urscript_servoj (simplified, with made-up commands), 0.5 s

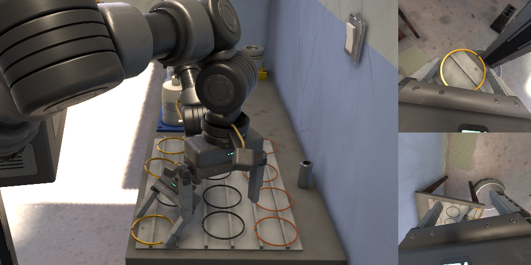R joints 149 51 -137 120 -77 31 -138, 418 -402 271, 0 0 -100, -97 -26 0, 110. L joints 92 -12 -126 84 -22 41 -132, 329 -144 21, -63 -33 -71, -47 89 0, 110. Torso joints 690. Base. Camera 270 -943 700, 17 86 -47, 98 -19 2
right: servoj([2.6077, 0.8971, -2.3889, 2.0961, -1.3465, 0.5326, -2.4033])
right: rq_move(0)
left: servoj([1.6092, -0.2041, -2.1943, 1.4655, -0.3850, 0.7070, -2.3043])
left: rq_move(1)
set_torso([0.690])
set_base([0.000, 0.000, 0.0000])

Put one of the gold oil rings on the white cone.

right: servoj([2.6085, 0.8963, -2.3886, 2.0949, -1.3472, 0.5343, -2.4043])
left: servoj([1.6126, -0.2073, -2.1891, 1.4641, -0.3971, 0.7075, -2.3020])
left: rq_move(27)
set_base([0.000, 0.000, -0.0004])
